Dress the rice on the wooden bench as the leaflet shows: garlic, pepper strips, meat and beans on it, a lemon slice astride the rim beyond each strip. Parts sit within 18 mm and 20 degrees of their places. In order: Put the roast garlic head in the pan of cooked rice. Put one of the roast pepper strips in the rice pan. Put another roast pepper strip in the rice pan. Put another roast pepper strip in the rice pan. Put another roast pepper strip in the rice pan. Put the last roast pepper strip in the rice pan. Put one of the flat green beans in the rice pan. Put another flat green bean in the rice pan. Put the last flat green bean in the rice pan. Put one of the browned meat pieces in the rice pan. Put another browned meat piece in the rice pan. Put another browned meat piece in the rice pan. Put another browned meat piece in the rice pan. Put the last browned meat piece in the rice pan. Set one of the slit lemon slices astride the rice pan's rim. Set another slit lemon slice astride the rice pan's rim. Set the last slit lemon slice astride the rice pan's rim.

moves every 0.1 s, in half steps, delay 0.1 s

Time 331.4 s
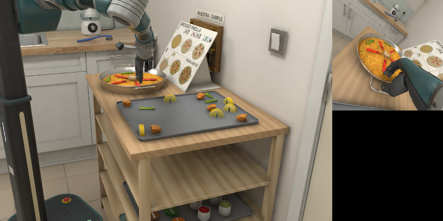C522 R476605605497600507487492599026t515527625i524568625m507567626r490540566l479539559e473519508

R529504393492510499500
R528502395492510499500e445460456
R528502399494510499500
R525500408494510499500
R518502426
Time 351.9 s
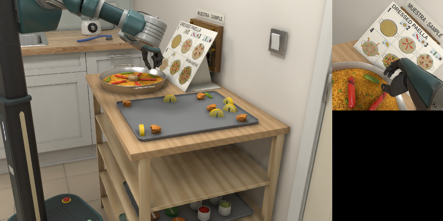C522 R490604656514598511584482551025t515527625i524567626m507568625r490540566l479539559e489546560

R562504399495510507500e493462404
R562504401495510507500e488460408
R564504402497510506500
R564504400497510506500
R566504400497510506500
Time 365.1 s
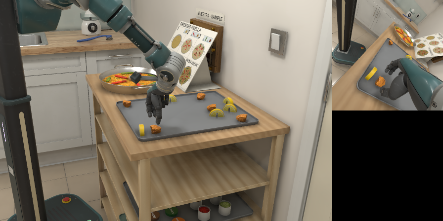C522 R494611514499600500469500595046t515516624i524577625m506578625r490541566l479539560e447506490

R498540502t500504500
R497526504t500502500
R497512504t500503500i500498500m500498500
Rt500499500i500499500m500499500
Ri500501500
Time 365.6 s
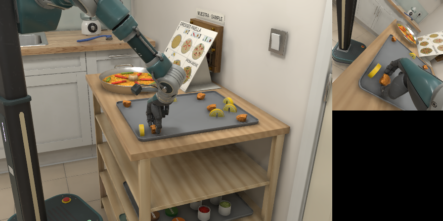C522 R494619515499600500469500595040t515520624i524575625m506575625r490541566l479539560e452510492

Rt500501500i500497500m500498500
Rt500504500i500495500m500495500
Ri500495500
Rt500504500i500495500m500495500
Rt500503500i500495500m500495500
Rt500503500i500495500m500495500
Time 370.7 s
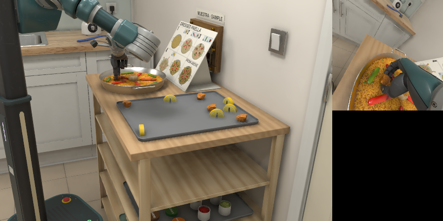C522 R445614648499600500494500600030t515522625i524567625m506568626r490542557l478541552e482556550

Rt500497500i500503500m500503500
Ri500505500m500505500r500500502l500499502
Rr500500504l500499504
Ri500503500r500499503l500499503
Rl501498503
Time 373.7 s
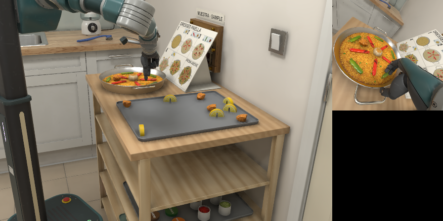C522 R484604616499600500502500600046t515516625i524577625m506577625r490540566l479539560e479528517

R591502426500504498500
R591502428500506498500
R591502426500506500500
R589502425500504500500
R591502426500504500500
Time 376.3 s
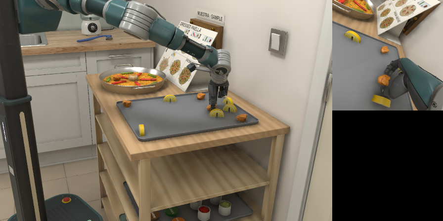C522 R550619565499600500515501599041t515520624i524576625m506575625r490540565l478539559e480532520

hold
Rt500502500i500497500m500497500
Rt500504500i500495500m500494499
Rt500505500i500495500m500494499
Rt500504500i500495500m500495500
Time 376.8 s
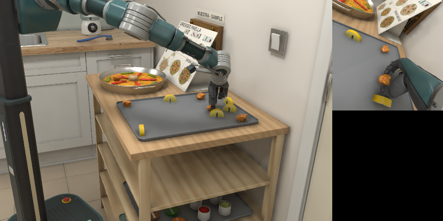C522 R550619565499600500515501599034t515522624i524571625m506571625r490540566l478540560e480533521

Rt500504500i500495500m500495500
Rt500499500i500495500m499500500
Rt500502500i500499500m500499500
Rt500507499i500498499m500498499r500500498l501500498
Rt501509498m500496499r500500497
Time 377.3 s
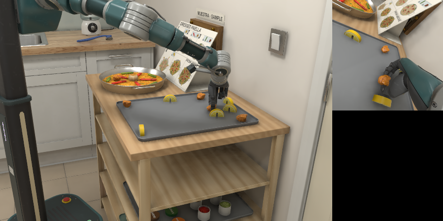C522 R550619565499600500515501599029t515523625i524567626m506568625r490540566l479540559e480532521

Rt501509498i499496499m500495499l501500497
Rr500500497
Rt500507499r500500497l500500498
Rr500500497l500500498
Rr500500497l500500498
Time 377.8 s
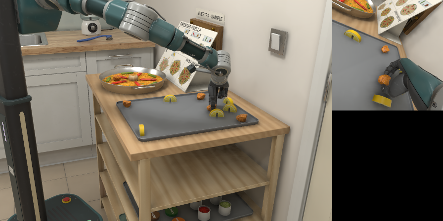C522 R550619565499600500515501599027t516525624i524567625m506567626r491540562l479540556e480533521

hold
Rr499501498l500501498
R496496501
hold
Rr500501499l500501499
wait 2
R496480499
R494462501500502500500
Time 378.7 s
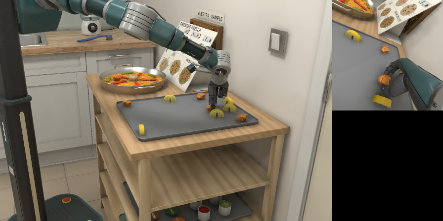C522 R550619565499600499515501599027t515524624i524567625m506567626r490541558l478542552e480532520

R486436512500504500500
R472426526500506500500
R451436550500510500500
R430460569500514500500
R420480584500514500500
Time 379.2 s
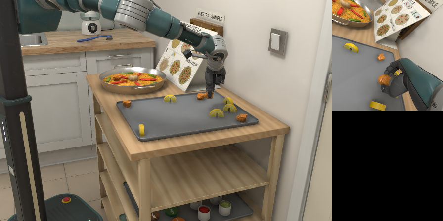C522 R545606570499600499519501598027t515524624i524567625m506567626r490541558l478542552e477524513

R418486586500514500500
R418490586502514500500
R418490584502514500500
R418490584500514500500
R418488584500514500500
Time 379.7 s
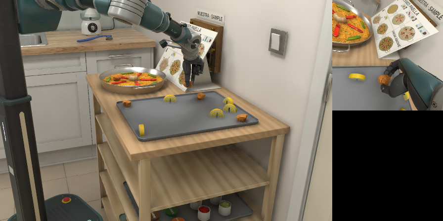C522 R523602592500600500532500595027t515524624i524567625m506567626r490541558l478542552e474520509

R418490586500514500500
R418492586502516500500
R418496586500516500500e524524532
R418496584500516500500
R420496584500514500500
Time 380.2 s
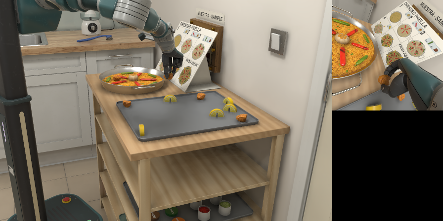C522 R505601611499600500542500591027t515524624i524567625m506567626r490541558l478542552e477524514

R418500584500514500500
R420506584500514500500
R423518578500514500500
R440542558500512500500
R463560535500510500500
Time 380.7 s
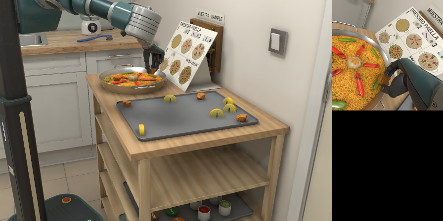C522 R486602632499600500552501585027t515524624i524567625m506567626r490541558l478542552e484537530

R482560514500506500500
R494544503
R496522499
R498508500t499506499i500498500m500497499r500501500
Rt500502500i500499500m500499500
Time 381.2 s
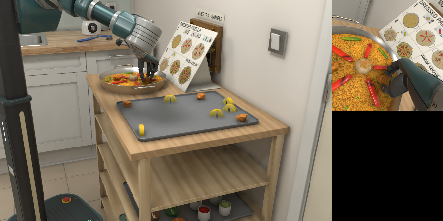C522 R481614637499600500556501583027t515524624i524567625m506567626r490541558l478542552e484546537

Rt500499500i500501500m500501500r500499500
Rt500499500m500501500r500499500
Rt500498500i500502500m500502500
Rt500498500i500503500m500503500
Rt500497500i500503500
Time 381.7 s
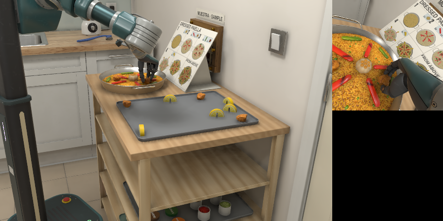C522 R481614637499600500556501583031t515522625i524569626m506569626r490541558l478542552e484546537

Rt500499500m500503500r500500502l500499501
Ri500501500r500498503
Ri500501500r500499505l501498503
Rt500499500i500502500m500502500r500500504l501498504
Ri500502500r500500503l501498503
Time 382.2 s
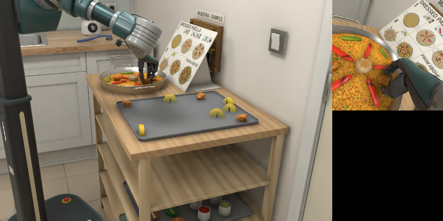C522 R481614637499600500556501583036t515521625i524572626m506573626r490539561l478540554e484546537

Ri500502500r500500502l500499503
Rr500500502
hold
Rr500500502l500501501
hold
Rl500501501
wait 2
R496480501
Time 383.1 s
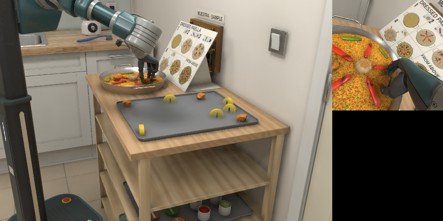C522 R481614637499600500556501583039t515520625i524574626m506574626r490540566l478539559e484546537

R500460498t500498500i500502500m500502500e507474493
R519446478t500497500i500503500m500503500
R540450455498502498500
R562466432499502496500
R574486419497500495500
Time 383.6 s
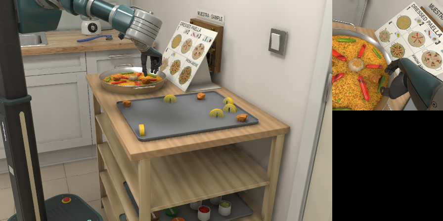C522 R486604631500600499557501582045t515517625i524577626m506577626r490540566l478539559e484539532

R580500414497500495500
R580502414
R578502416499500496500
R578502414497500495500
R578502414
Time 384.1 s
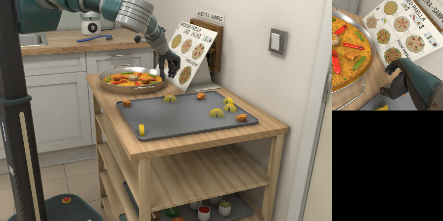C522 R507604610503600497557500582045t515517625i524577626m506577626r490540566l478539559e478526516

R580502414497502495500
R578502414497502495500
R578502416
R578500416497500495500
R578500416
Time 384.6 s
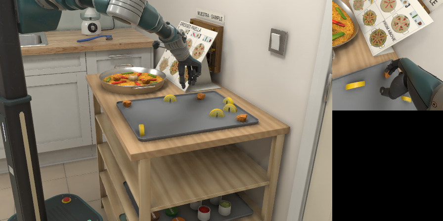C522 R528605588506600495558501582045t515517625i524577626m506577626r490540566l478539559e473519509

R576502416497500495500
R578502414497500495500
R578502416497500495500
R578502416499500496500
R576502416499500496500
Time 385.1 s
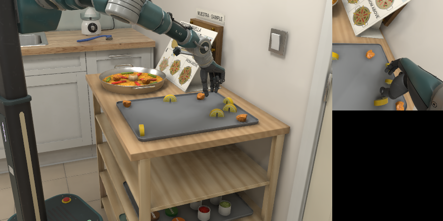C522 R551606564509599492558501581045t515517625i524577626m506577626r490540566l478539559e473519508

R576500418497500495500
R573500421497500495500
R569502427497500495500
R555500439e523530537
R538500457499500496500
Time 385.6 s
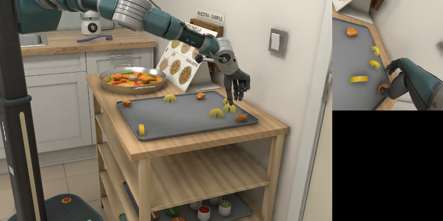C522 R568607546512599491558501581045t515517625i524577626m506577626r490540566l478539559e476524513

R519496476
hold
hold
hold
hold
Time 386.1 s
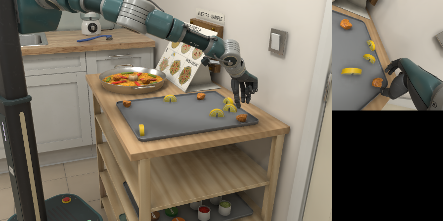C522 R572607542514599490558500581045t515517625i524577626m506577626r490540566l478539559e479527517

R500518500
R503536496
R503552496
R503548494498500500500t500501500i500498500m500498500
R501540496
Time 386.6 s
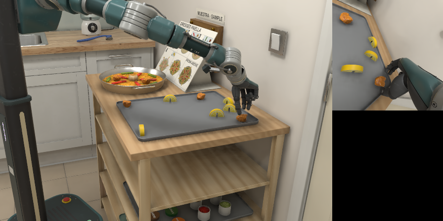C522 R574616541513599490558501581045t515517625i524577626m506577626r490540566l478539559e481534522

R498524498
R496512499
hold
hold
Rt500503500i500496500m500496500
Rt500505500i500494500m500494500
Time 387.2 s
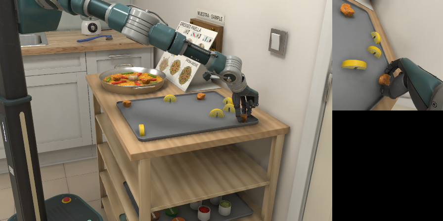C522 R574620541513599489558501581042t515518625i524575626m506575626r490540566l478539559e481537525

Rt500505500i500494500m500494500
Rt500505500i500494500m500494500
Rt500505500i500494500m500494500
Rt500500499i500494500m500499499
Rt500505499i500498499m500497498r500501499
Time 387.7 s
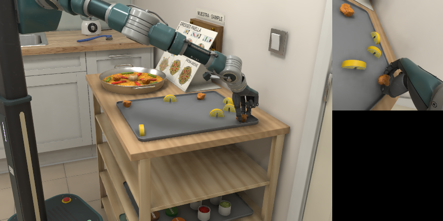C522 R574620541513599489558501581030t515523625i524567626m506568626r490540566l478539559e481537525

Rt501510498i499498499m500496498r500500498l501500498
Rt501511498r500500497
Ri499497499r500500497l501500497
Rt500508499r500500497
Ri500496499r500500497l500500498
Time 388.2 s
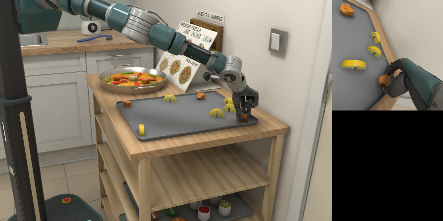C522 R574620541513599489558501581028t515524624i523567626m507567626r490540563l479539557e481537525

Rr500500497l500500498
hold
Rt500508498r500501498l500501498
hold
hold
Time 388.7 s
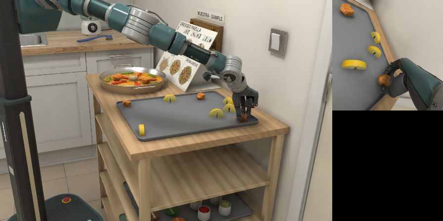C522 R574620541513599489558501581028t515524625i524566625m507567626r491540559l479540554e481537525

R494494501r499501499l500501499
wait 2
Rr500501499
hold
R496488501
R496470501
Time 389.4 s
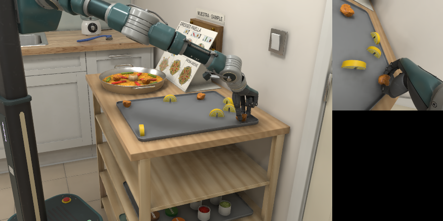C522 R574619541513599489558501581028t515524624i524566625m507567626r490542558l478541552e481536524

R488448511500498500500
R474430525500492500500
R455432548500484500500
R440450571500480500500
R427474589500478500500
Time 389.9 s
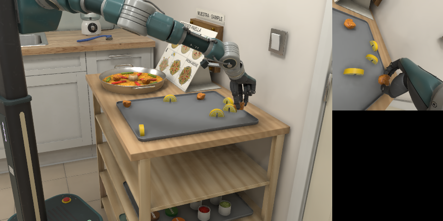C522 R570608545514598490554501584028t515524624i524566625m507567626r490542558l478541552e478527516

R423486594500476500500
R421490594502476500500
R423492592502478500500
R423492592500478500500
R422492594500476502500
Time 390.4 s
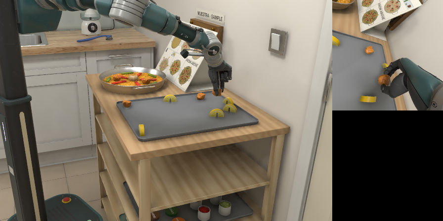C522 R552604568516598493536500593028t515524624i524566625m507567626r490542558l478541552e474520510

R422490594500476500500
R422492594500478500500
R421492594500478500500
R423494594502476502500e517510521
R423494592502476500500
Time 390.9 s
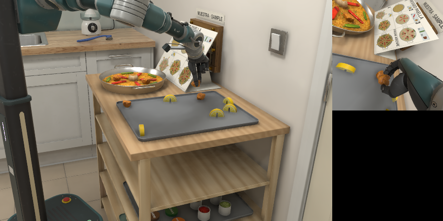C522 R534602591517598496517501598028t515524624i524566625m507567626r490542558l478541552e475522511

R423492594500478500500
R421494592500478500500
R423494594500478500500
R423496592500476500500
R423496594500476500500
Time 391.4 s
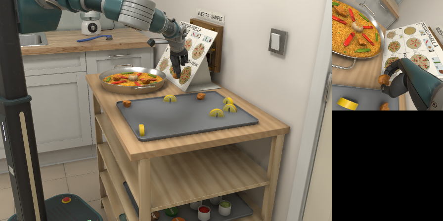C522 R515601614517598500497501600028t515524624i524566625m507567626r490542558l478541552e480526519

R423498592502478500500
R421498592502478500500
R421498592500478500500e525528568
R423496594500476500500e526526578
R424502595500476500500e521530584
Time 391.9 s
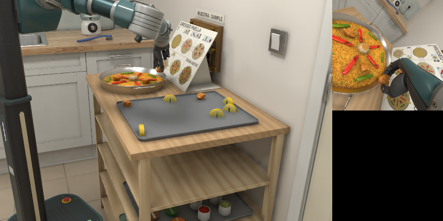C522 R494600640517599504476501597028t515524624i524566625m507567626r490542558l478541552e488536538

R425512593500478500500e514534587
R437528580502480500500
R457552561500482500500
R479562535500486500500
R494554517
